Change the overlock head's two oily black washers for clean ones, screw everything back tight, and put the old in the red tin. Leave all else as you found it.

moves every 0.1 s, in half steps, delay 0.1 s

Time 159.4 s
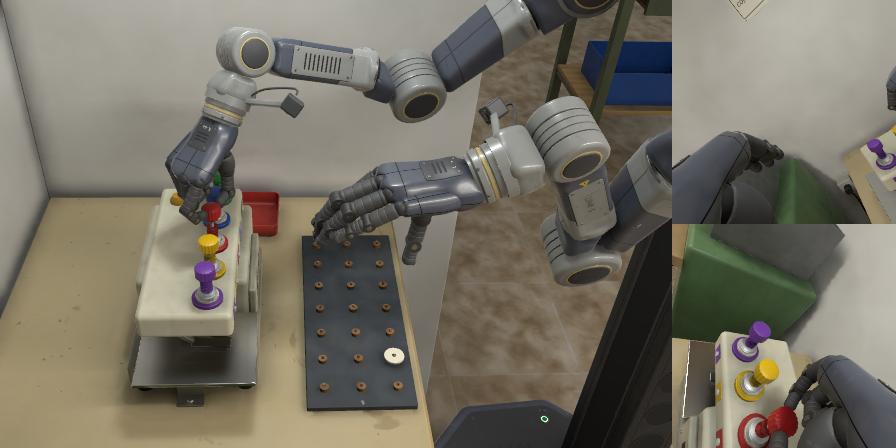C538 R459666465500600500446500416012t518528607i517565608m507546562r490542556l478542551e536641522 L512631411453588493587547513096t515512623i521394624m504394625r487393622l472396602e589661447

hold
R504496500
hold
R502498500
hold
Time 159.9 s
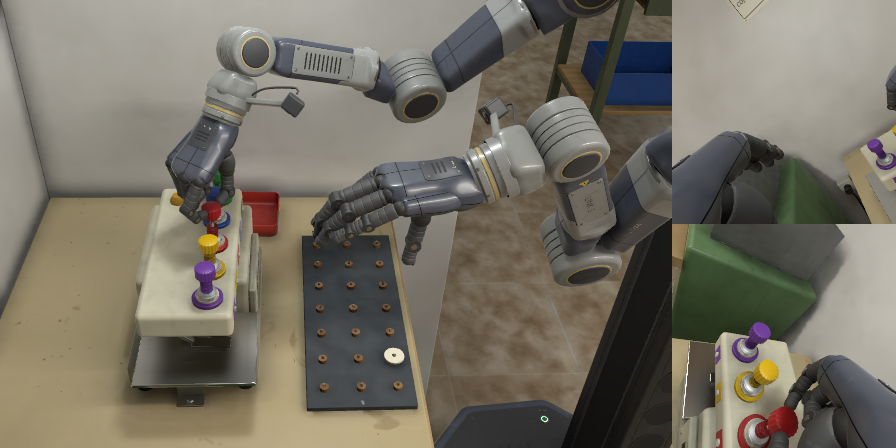C538 R459666465500600500446500416012t517528607i517565608m507546562r490543556l478542551e536641522 L512631411453588493587547513096t515512623i521394624m504394625r487393622l472396602e589661447

hold
R502502498
R504506498
R504508500
R502508500
R502506500
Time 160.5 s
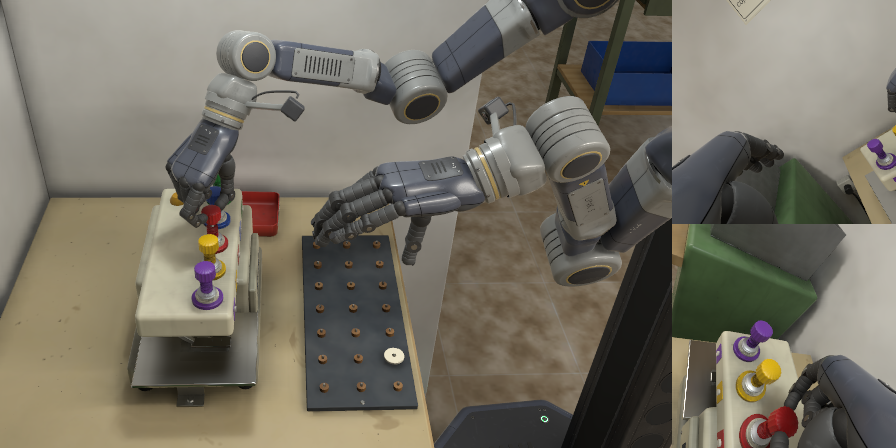C538 R459667465500600500446500416012t517528607i517565608m507546562r490543556l478542551e536641521 L512631411453588493587547513096t515512623i521394624m504394625r487393622l472396602e589661447

R504504500
hold
R502500500502500500500
hold
hold
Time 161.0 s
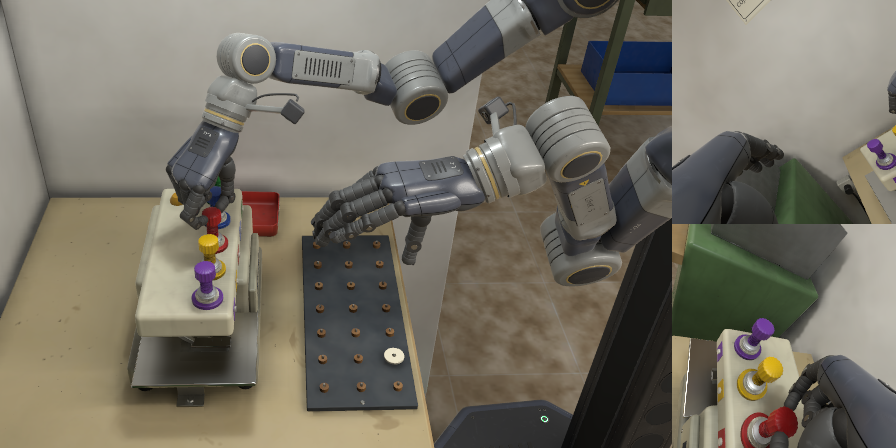C538 R459668465500600500446500416012t517528607i517564608m507546562r490543556l478542551e536642521 L512631411453588493587547513096t515512623i521394624m504394625r487393622l472396602e589661447

R502500500500512500500t500503499i501496499
R502500500500528500500t501500500i500499500e508510505
R504500500500560500500t500501500
R504500502500590500500
R504500500500602500500t500501500i500499500
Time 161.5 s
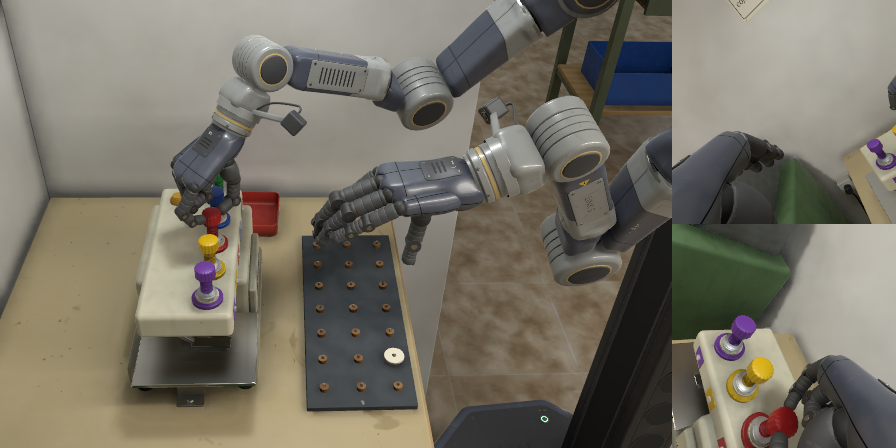C538 R460668465500600500415500447012t517528607i517565608m507546562r490543556l478542551e540646521 L512631411453588493587547513096t515512623i521394624m504394625r487393622l472396602e589661447

R504500500500608500500
R504500500502610500500
R502500500502610500500
R502500502502610500500i500498499
R504498502502606500500t500497500i500502499
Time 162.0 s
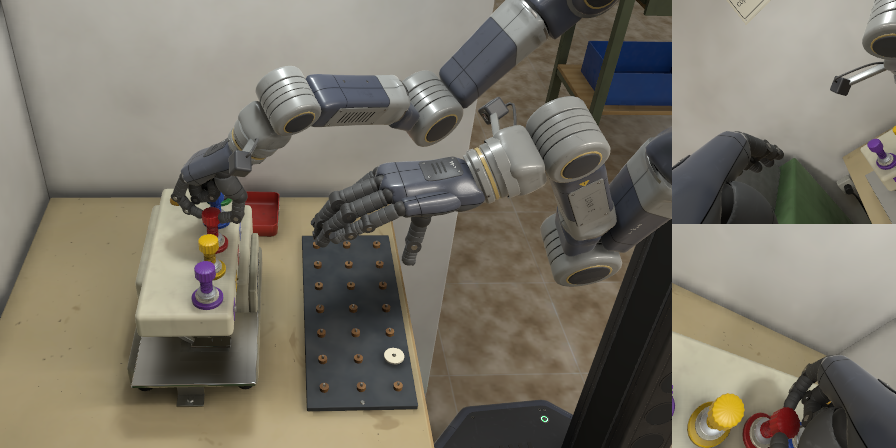C538 R460668465501600500412501547013t517527607i517565608m507546562r490543556l478542551e539641504 L512631411453588493587547513096t515512623i521394624m504394625r487393622l472396602e589661447

R506498500500578500500t500494501i499505499
R504498500500542502500t500494500i499506499
R502498502500508502500t500498499
R502498502500480500500t500501499i500502500m500499504r500498503l501498502
R502498504500444498500i500500501m500499506r500497504l500499503
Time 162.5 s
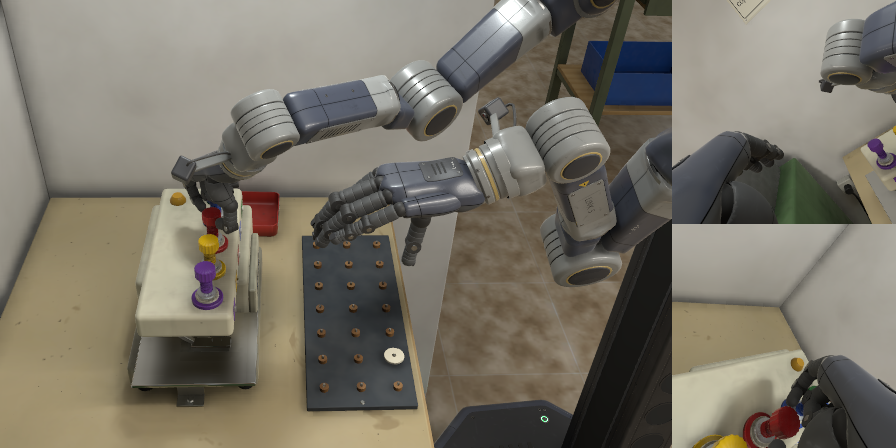C538 R460668465500600500432500574021t517522607i517571607m507545562r490543556l478542551e537633495 L512631411453588493587547513096t515512623i521394624m504394625r487393622l472396602e589661447

R500498502500410500500r500498506l501498506e515558575
R500500502500394500500i500499500m500500506l500499504
R502500502500390500500m500500505r500500503
R500498500498390500500m500499505r500500502l500500502
R500498500498392500500t500503499i500497500r500500504l501499503
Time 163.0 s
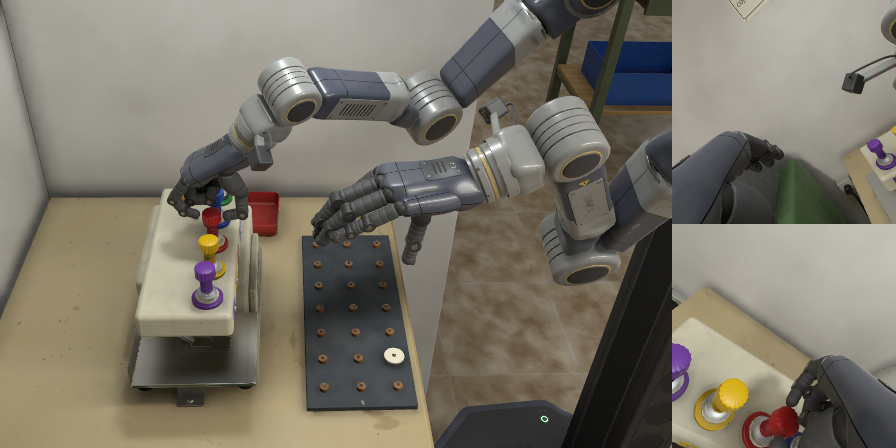C538 R460668465501600501400501493019t517523607i517570608m507544572r490540563l478540556e541646513 L512631411453588493587547513096t515512623i521394624m504394625r487393622l472396602e589661447

R500498500498394500500t500505499i501495500
R500498498498398500500m500500501
R500496500498422500500t500503500i500496500
R500496500498454500500t500498500i500499500
R502496500498488500500t499500499i500498499m500500499r500500499l500500499
